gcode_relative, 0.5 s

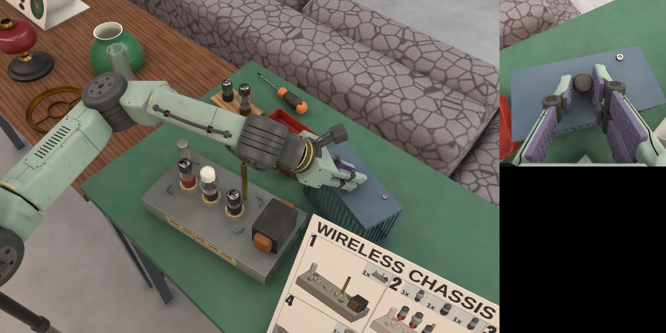R 868 -228 159, 70 -24 -67, -32 -95 0, 22. Base. Camera 452 -512 833, 32 49 -81, 83 -56 -2

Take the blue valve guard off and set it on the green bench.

G91 G1 X0.1 Y-0.3 Z-0.6 A-0.3 B-0.2 C-0.1 S45.5
